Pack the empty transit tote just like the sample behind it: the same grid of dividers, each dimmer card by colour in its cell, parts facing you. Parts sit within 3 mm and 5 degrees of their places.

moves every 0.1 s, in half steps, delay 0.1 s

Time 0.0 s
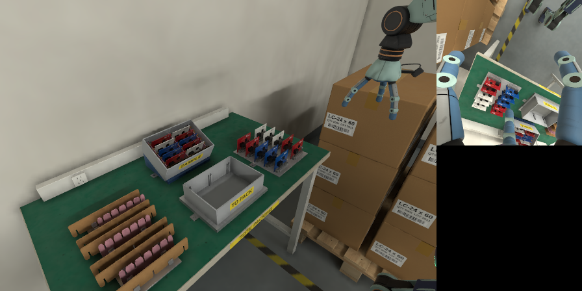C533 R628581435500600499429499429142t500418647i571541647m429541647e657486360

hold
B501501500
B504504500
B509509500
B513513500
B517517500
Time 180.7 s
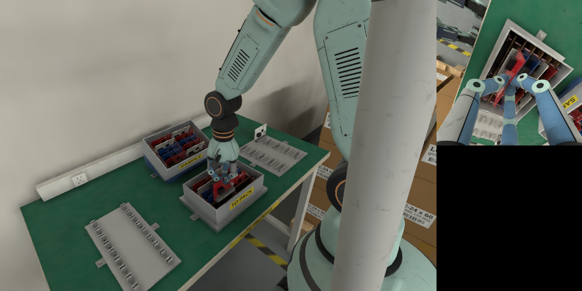C533 R504623392500600497430502572000t500492646i505504645m495504646e544490362

R500530500
R498532499
R498536499
R500538500
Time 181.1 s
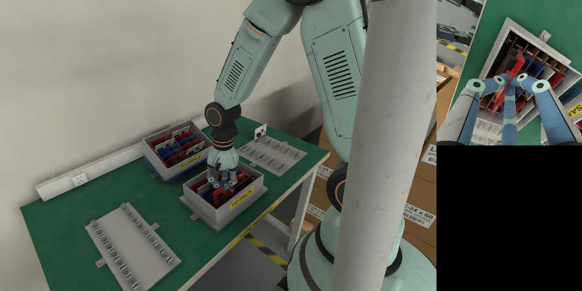C533 R504630392500600497430502572000t500492646i505504645m495504646e539493366

R500534500
R501524498
R500514500
R500508500
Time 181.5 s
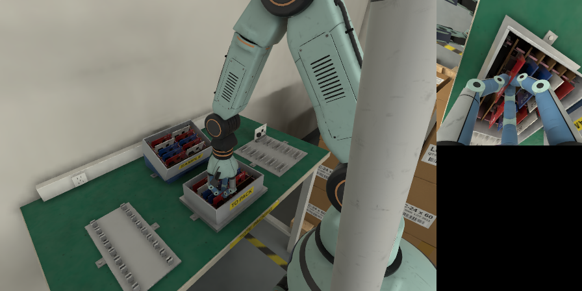C533 R504638392500600497430502572000t500492646i505504645m495504646e534497370

R500506500t500520488i477486482m522486482
R500504500t500507497i492495495m508495495
R500504500t500499500i501500500m499500500
Rt500497500i503501500m498501500
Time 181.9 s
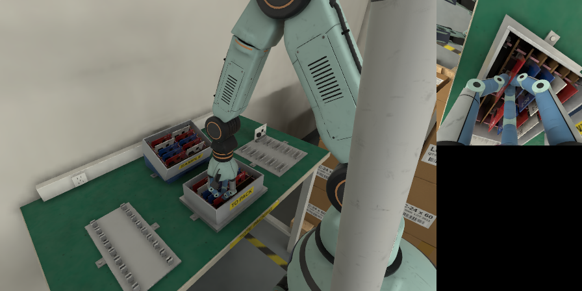C533 R504639392500600498430502572000t500492647i506504646m495504646e533498370

Rt500495499i504502499m496502499
Rt500492499i507503500m493503500
Rt500493500i506503501m493503501
Rt500496500i505502501
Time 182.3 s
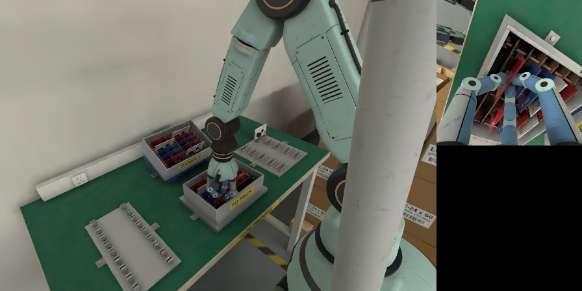C533 R504639392500600498430502572009t500486646i510507645m491507646e533498371

Rt500500501
Rm497501500
hold
hold
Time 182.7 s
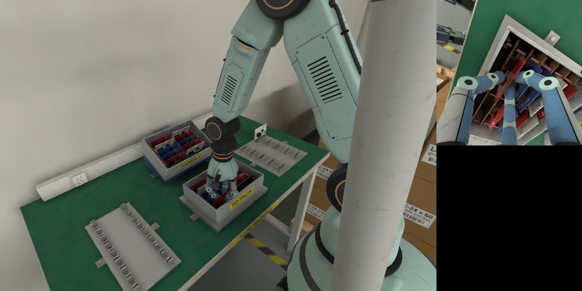C533 R504639392500600498430502572018t500483647i515509646m486508647e533498371

R500482500
R502462501
R504450509
R509450521
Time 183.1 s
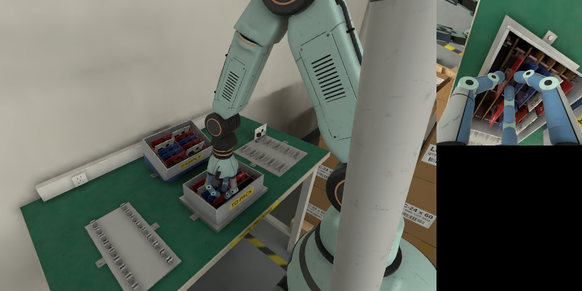C533 R504635392500600498430502572019t500483647i515509646m484509646e536496368

R520468550
R531488577
R538498592
R539500598
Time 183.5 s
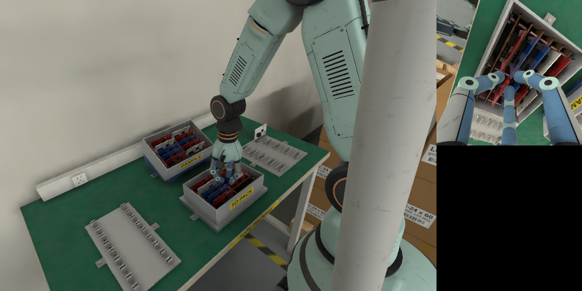C533 R508628402500600497430502572019t500483647i515509646m484509646e541493368

R539502598503500499500
R539502595
R539500598
R539500598
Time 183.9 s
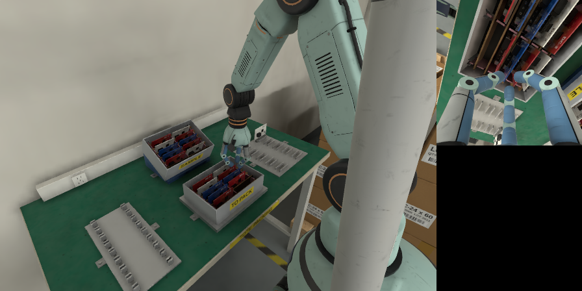C533 R517628423499600497430501572019t500483647i515509646m484509646e543497378

R540500596
R540502596504502497500
R540502596
R539500598503500499500
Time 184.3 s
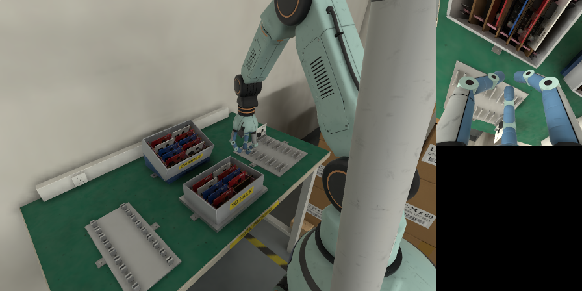C533 R526628444500600498431501572019t500483647i515509646m484509646e545503389

R539500598
R540500596
R540500596
R539500595503500499500
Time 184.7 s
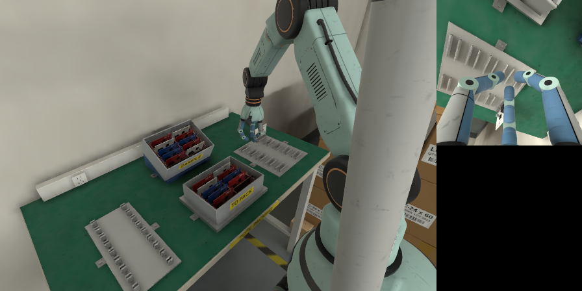C533 R534628466500600498431501572019t500483647i515509646m484509646e549511400

R540502596
R539502595
R539500595
R538500592
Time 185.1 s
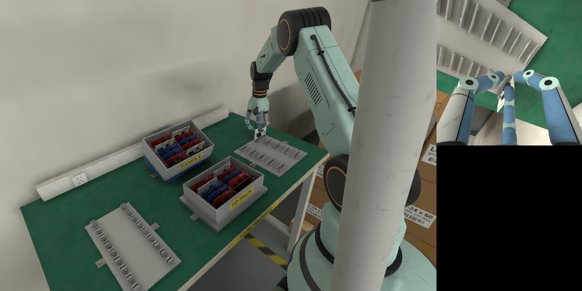C533 R543628487500600499431501572019t500483647i515509646m484509646e553523412

R530502574504502500500
R520502550
R510498524
hold
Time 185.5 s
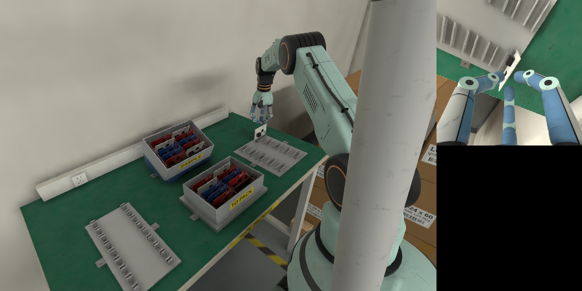C533 R550629503500600500431500572019t500483647i515509646m484509646e557537421

R499500502
hold
R500500500
R500502500
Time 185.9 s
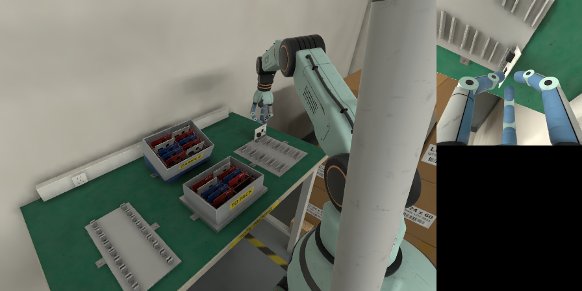C533 R550628504500600500431500572019t500483647i515509646m484509646e558538422

R501516503
R501532507
R499538506498498499500
R498534503
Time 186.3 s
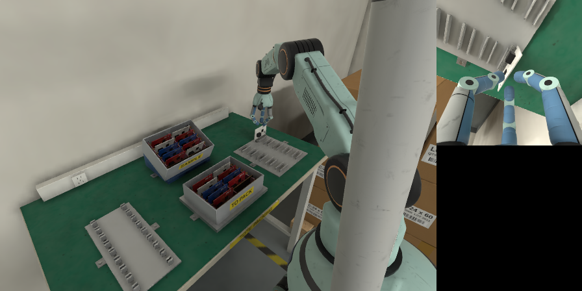C533 R550633505500600500431500572019t500483647i515509646m484509646e558541423

R499530502
R500524500t500506499i496498500m504498500
R500516500
Rt500505500i496498500m504497500
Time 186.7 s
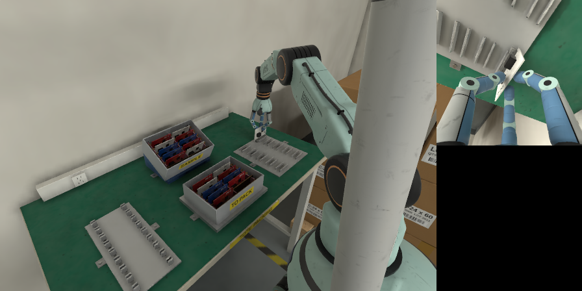C533 R550639505500600500430500572014t500486647i513508646m486508647e557545424

R500502500t500504500i496498500m504497500
Rt500504500i496498500m504497500
Ri496497500m505497500
Rt500499500i500499500m505497500
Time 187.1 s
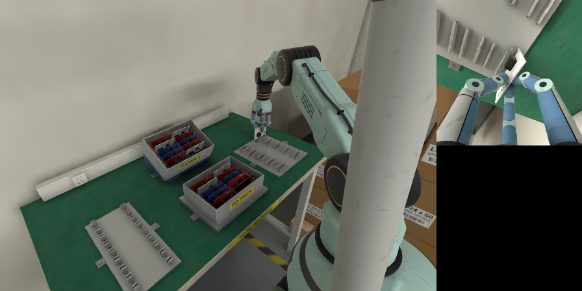C533 R550640505500600500430500572006t500490647i509506647m490506647e557546425

Rm506496499
Rt500507497i493495496m507495496
Rt500517491i481489487m518489486
Rt500525484i472483477m527484475
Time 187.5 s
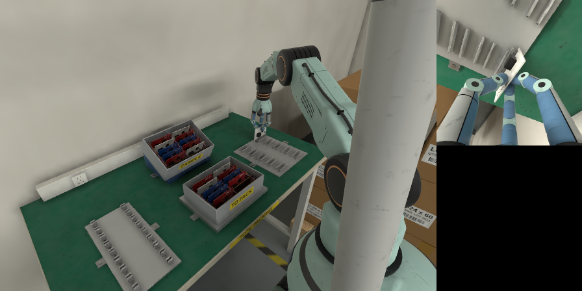C533 R550640505500600500430500572001t500490647i507505646m494504647e557545425

R500496500t500526483i471483474m529482473
R500482500m528483474
R500462500
R500436500
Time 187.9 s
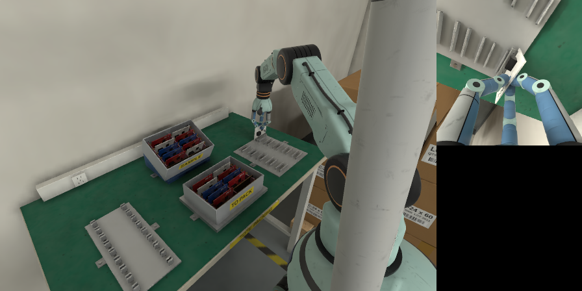C533 R550637505500600500430500572000t500492646i505504645m495504646e557545424

R500418496
R496414482
R489422462
R480450436
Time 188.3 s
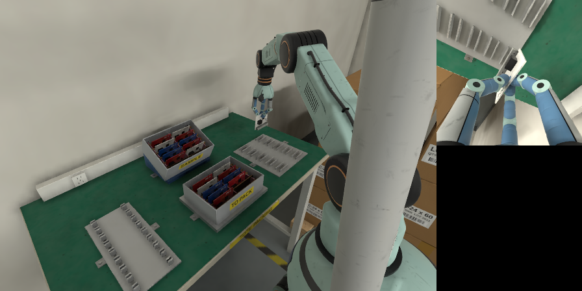C533 R549620502500600500430500572000t500492646i505504645m495504646e558535420

R474478415
R471494404
R470498401
R470498401497500501500
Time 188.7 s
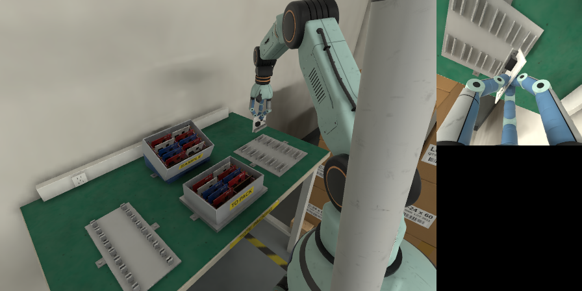C533 R544615483500600501431500572000t500492646i505504645m495504646e554517407

R470498401
R470500401
R472500402
R469500403
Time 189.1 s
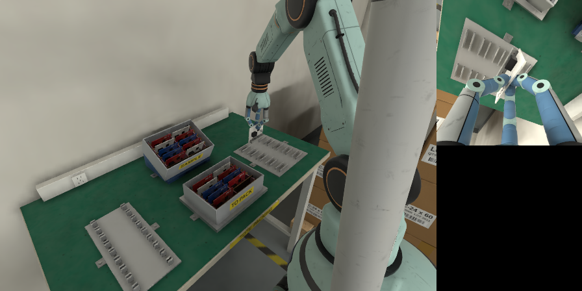C533 R537615461500600500431500572000t500492646i505504645m495504646e552504393

R469500400497500501500
R470500401
R472498402
R470498401
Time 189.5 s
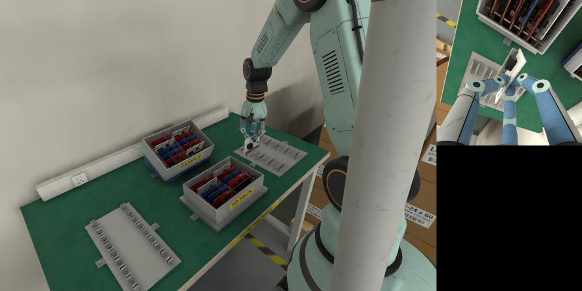C533 R531615440500600500431500572000t500492646i505504645m495504646e550495379

R470502401
R471510404
R473516409
R478520428498500503500
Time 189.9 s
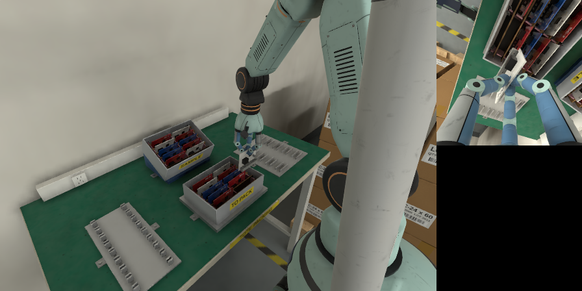C533 R525617418500600500431500572000t500492646i505504645m495504646e551490367

R485518453
R493510476497500501500
hold
hold
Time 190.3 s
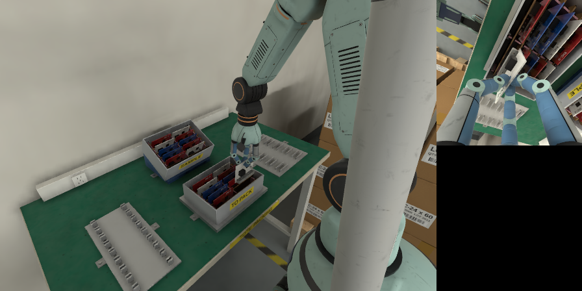C533 R522619409499600499431500572000t500492646i505504645m495504646e551489363

hold
R497512501498498499500
R497524501
R497532501
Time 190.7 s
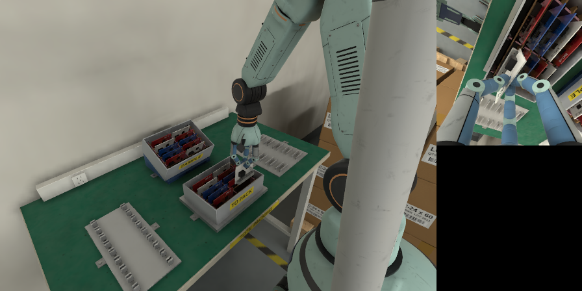C533 R522621409500600498430501571000t500492646i505504645m495504646e550489364

R500536500
R500532500
R500528500
R498530499
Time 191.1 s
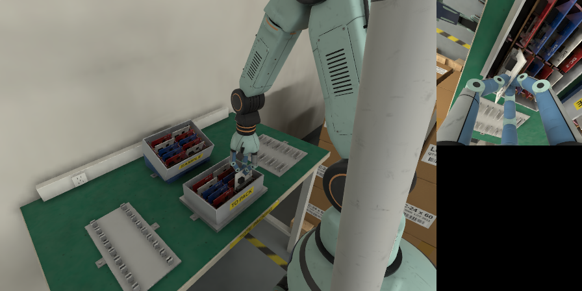C533 R522629409500600498430501571000t500492646i505504645m495504646e546492370

R498536499
R500538500
R500534500
R500522500
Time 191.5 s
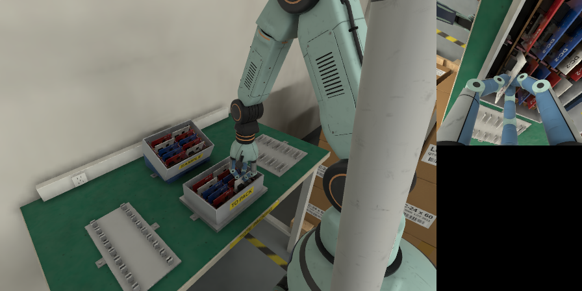C533 R521636409500600498430502571000t500492646i505504645m495504646e543496375

R501510498
R500506500
R500506500t500519488i478486482m522486481
R498504499t500507497i492495495m508495495
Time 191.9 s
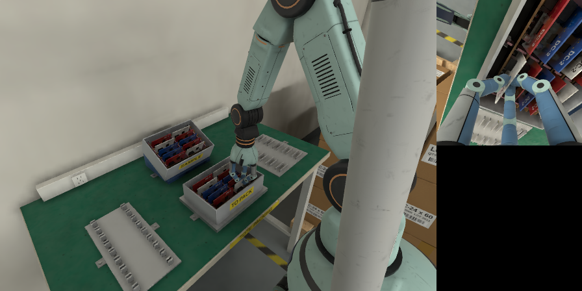C533 R521639409500600498430501571000t500492646i505504645m495504646e541498378

R498502499t500499500i501500500m499500500
R500502500t500497500i503501500m498501500
Rt500496499i504502499m496502499
Rt500492499i506503500m492504500
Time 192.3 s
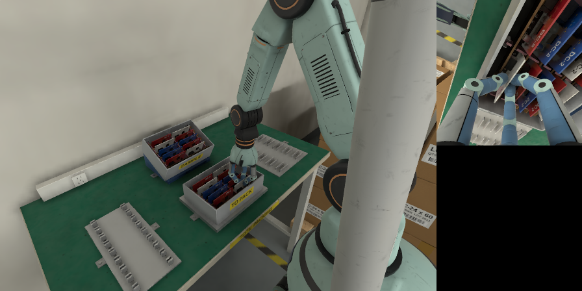C533 R521640409500600498430501571004t500489647i508506646m493505646e540498378

Ri506503501
Rt500496501
Ri503501501
Rt500500501
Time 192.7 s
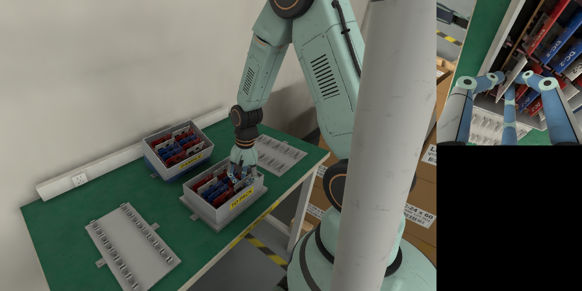C533 R521640409500600498430501571017t500482646i514509646m486509646e540498378

R500496500t500494500i506503500m494503500
R500480500t500482499i514508500m485507500
R501458498t500485500
R500428496501498498500m491505500
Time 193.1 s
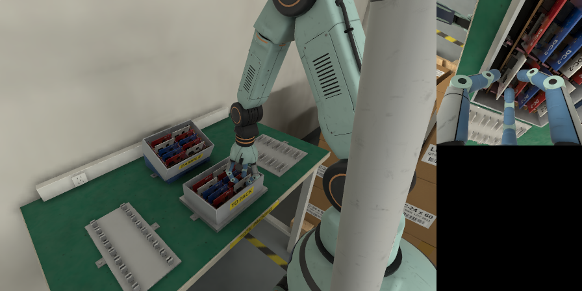C533 R521636409500600498430501571037t500472646i522513646m477513646e541497377

R499404490501494498500
R494398478500484500500
R490398465500474500500t500501500
R487402458500468500500t500501500
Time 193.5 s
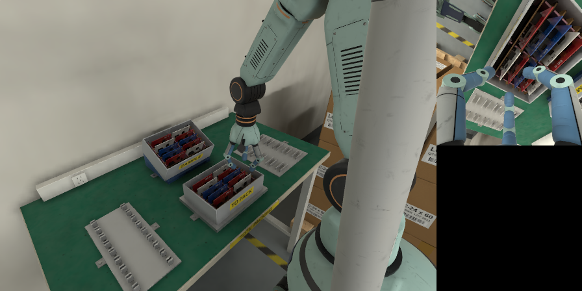C533 R520616405500600499424501565050t500466647i528517646m472516646e551488362

R486406455500466500500
R488422464500472500500
R491444475500480500500
R495472488500490500500
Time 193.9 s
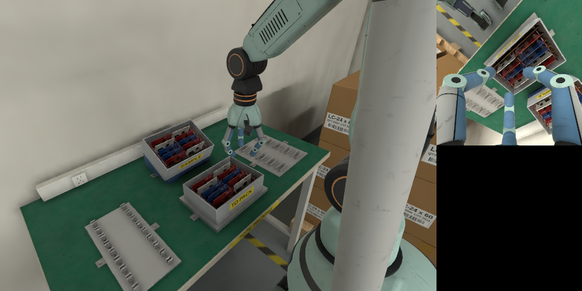C533 R518597397500600501412500547050t500467647i528517646m472517646e563483345

R497492496
hold
hold
hold
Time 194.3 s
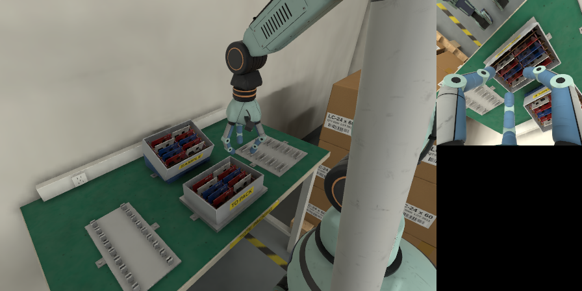C533 R517595396500600500410500544050t500467647i528517646m472517646e566483342

hold
hold
hold
hold
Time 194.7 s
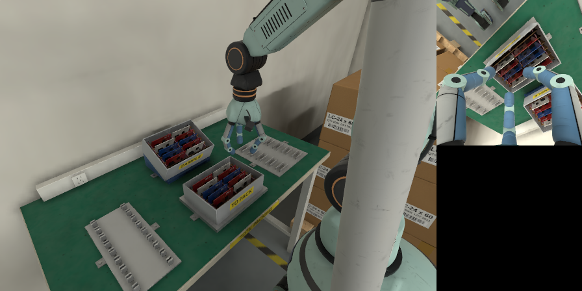C533 R517595396500600500410500544050t500467647i528517646m472517646e566483342

hold
hold
hold
hold
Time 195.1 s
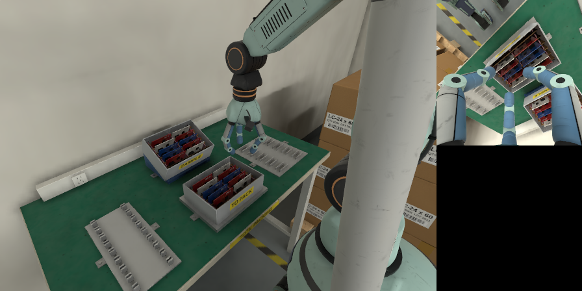C533 R517595396500600500410500544050t500467647i528517646m472517646e566483342

done
